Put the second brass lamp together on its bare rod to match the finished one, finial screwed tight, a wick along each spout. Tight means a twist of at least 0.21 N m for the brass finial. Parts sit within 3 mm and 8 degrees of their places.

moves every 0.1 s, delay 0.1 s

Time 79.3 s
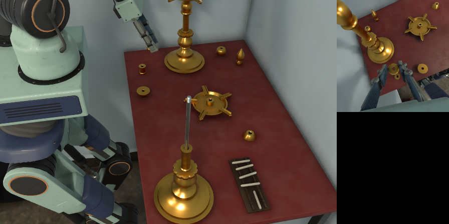C546 R490647479538592499496501400036e468503442

R527468464499508503500
R529470464499505503500
R530470466500503503500
R531471466
R531472466499500501500
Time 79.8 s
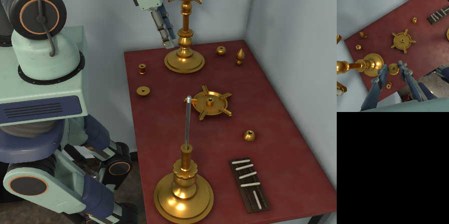C546 R504632461533594497488501401036e459491418

R532472466499498501500
R533472466500496501500
R531474465499495501500
R530474463499494500500
R528475461499492499500
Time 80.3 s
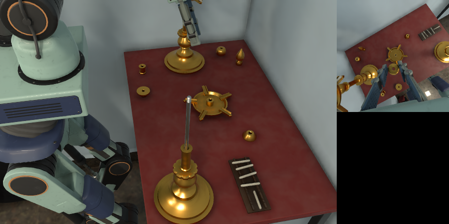C546 R523616440531595499495500400036e448488407

R527474459500490499500
R523476458500489499500
R521477456499488498500
R516479453499487498500
R512480452500486498500
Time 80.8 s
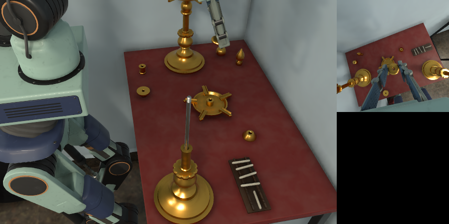C546 R535603416533594506515501401036e440487405

R507482450500485497500
R502483450500484496500
R496484449500484496500
R490486449501485497500
R484487452501486497500
